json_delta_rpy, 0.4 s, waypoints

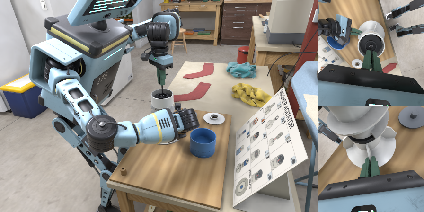R 472 -126 820, -46 48 -75, 72 69 0, 5. L 418 -68 1045, 0 0 -100, -78 63 0, 5. Camera 698 -890 1443, -29 81 -51, 95 31 -5

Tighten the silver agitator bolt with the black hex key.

{"right": {"position": {"x": -0.3, "y": -0.3, "z": 0.0}, "rotation": {"roll": 0.0, "pitch": 0.1, "yaw": 0.3}, "grip": 0.00}, "left": {"position": {"x": 0.4, "y": -0.6, "z": -1.0}, "rotation": {"roll": 0.0, "pitch": 0.0, "yaw": -15.9}, "grip": 0.00}}
